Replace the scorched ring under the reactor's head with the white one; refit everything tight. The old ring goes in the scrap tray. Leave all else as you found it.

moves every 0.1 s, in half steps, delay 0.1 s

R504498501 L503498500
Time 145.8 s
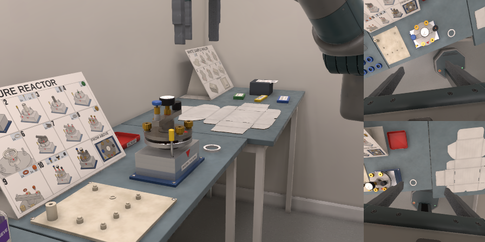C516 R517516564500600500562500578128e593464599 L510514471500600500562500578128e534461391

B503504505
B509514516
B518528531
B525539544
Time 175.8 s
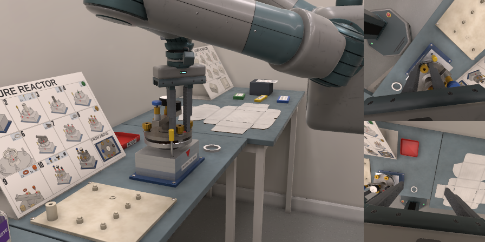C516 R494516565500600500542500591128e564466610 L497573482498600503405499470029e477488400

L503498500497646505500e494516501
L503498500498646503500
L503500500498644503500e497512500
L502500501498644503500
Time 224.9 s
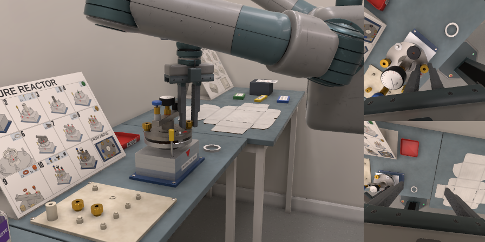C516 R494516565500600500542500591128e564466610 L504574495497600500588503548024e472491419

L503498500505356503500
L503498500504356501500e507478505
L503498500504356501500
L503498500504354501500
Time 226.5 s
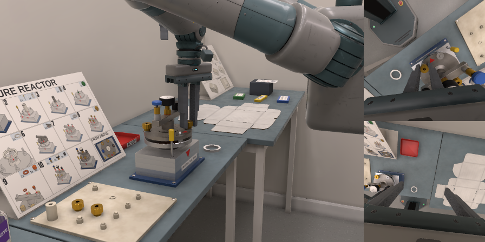C516 R494516565500600500542500591128e564466610 L504573495498600500429498429024e477477421

L503498500505356503500
L503498500504354501500e512470511
L503498500504354501500
L503498500504362501500
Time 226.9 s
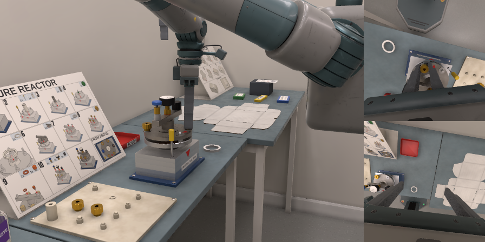C516 R494516565500600500542500591128e564466610 L504573495497600499496499400024e479472423

L503498500504402501500
hold
hold
hold
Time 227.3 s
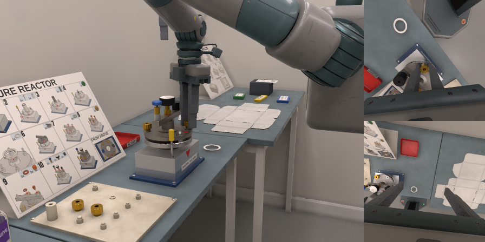C516 R494516565500600500542500591128e564466610 L504573495497600499557500418024e480469424

hold
L503498500502548501510e498508496
L503498500500594500505
L503498500497630500500
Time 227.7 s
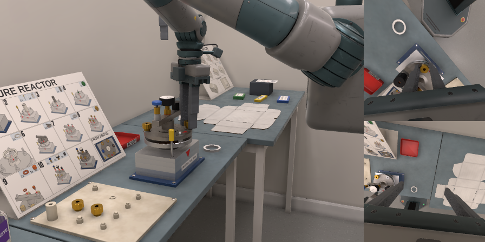C516 R494516565500600500542500591128e564466610 L504573495497600499545501411032e480469424

L500498500496640499500e486532492
L500498500496644499500
L500498500496644499500e487528493
L503498500496644499500
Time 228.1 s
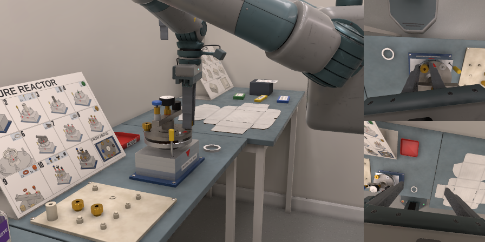C516 R494516565500600500542500591128e564466610 L504573495497600499466498406029e478473423

L503498500496644499500e489526495
L503500500496646499500
L500500500496646499500e491526496
L501498498496644499500
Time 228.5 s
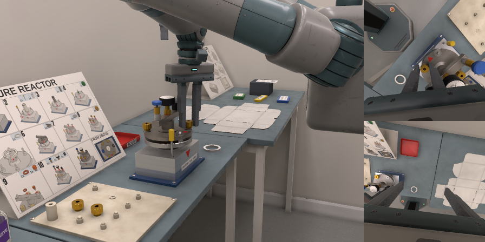C516 R494516565500600500542500591128e564466610 L504573495497600499407497464029e476478421

L501498498496644499500
L503498500496644499500e491524496
L503500500496644499500
L502498501494644501500e491520499
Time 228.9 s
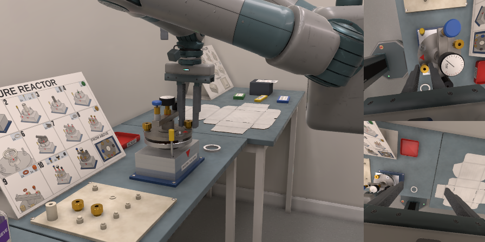C516 R494516565500600500542500591128e564466610 L504573495497600500412497547029e475482420

L503498500494644501500
L503498500496646499500e494520498
L503498500496646499500
L501500498496644499500
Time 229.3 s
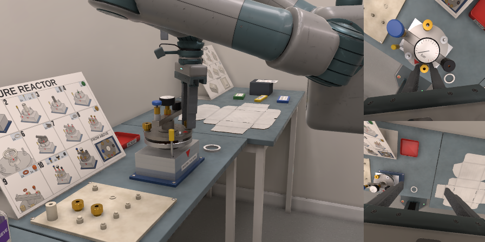C516 R494516565500600500542500591128e564466610 L504573495497600500478499598029e474485420

L501500498494644501500e494520501
L501498498494644501500
L502498501494644501500
L502498501496644499500e496520502
